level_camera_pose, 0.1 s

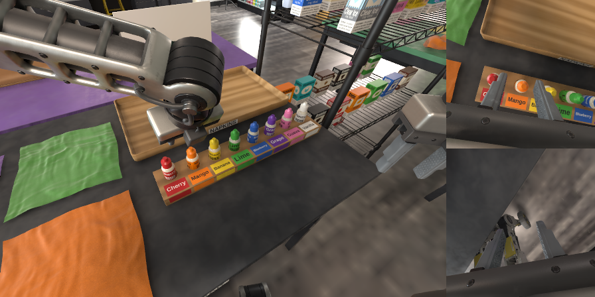R 303 259 192, 0 100 0, 98 0 -21, 49. L -87 282 294, -27 85 45, 86 0 52, 43. Base. Head -8 48. Camera 427, 0 74 67, 100 0 0
R576565298500600500598500479049 L478570323473585545586500552043 B500500500 E500500

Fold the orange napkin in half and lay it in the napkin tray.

L476569322473589538581500559043 E499499
